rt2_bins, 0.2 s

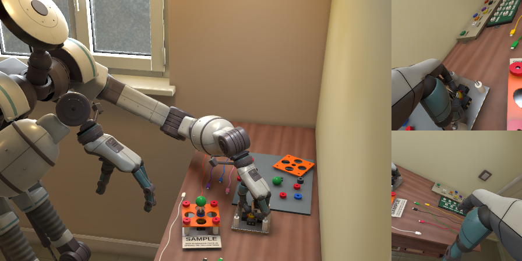R 618 -331 319, 0 0 -100, 100 0 0, 119, tips 21 -14 152, 30 130 154, 6 130 155. L 830 110 30, 0 0 -100, -93 38 0, 8, tips 24 -37 133, 26 -76 135, 8 -55 83. Base. Camera 1216 -1279 1059, -35 82 -45, 92 40 1

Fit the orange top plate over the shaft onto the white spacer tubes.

0 128 128 128 128 128 128 0 128 128 128 128 128 128 128 128 128 128 128 128 128 128 128 235 128 128 128 128 128 128 128 128 130 128 128 128
